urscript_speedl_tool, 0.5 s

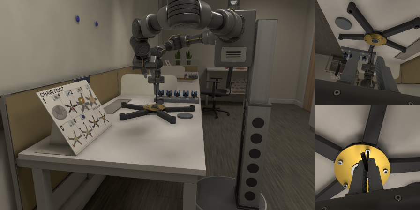R -9 300 1618, 0 100 1, 96 0 27, 5. L -41 123 1140, 17 71 69, -97 0 24, 30. Base. Camera 429, 0 24 97, 100 0 0

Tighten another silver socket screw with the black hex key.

speedl(in_tool([-0.004, 0.007, 0.000, -0.01, -0.01, 2.17]), a=5) # right
rq_move(255) # right
speedl(in_tool([0.000, 0.000, 0.000, 0.00, 0.00, 0.00]), a=5) # left
rq_move(186) # left
set_base([0.000, 0.000, 0.000])
